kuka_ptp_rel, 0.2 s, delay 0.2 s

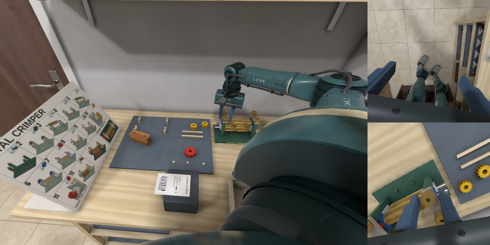R joints 39 81 -48 79 -95 80 -123, 392 -576 130, 0 0 -100, 87 48 0, 33. L joints 101 77 -87 121 -81 100 -105, 360 329 298, 0 0 -100, 49 -87 0, 110. Torso joints 507. Base. Head -42 41. Camera 92 -56 593, 56 -51 -66, -67 -74 0

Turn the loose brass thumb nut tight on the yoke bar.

R: PTP_REL {A1 -0.02, A2 0.03, A3 0.01, A4 0.04, A5 0.02, A6 -0.03, A7 -1.36}
R: GRIP(0.0)
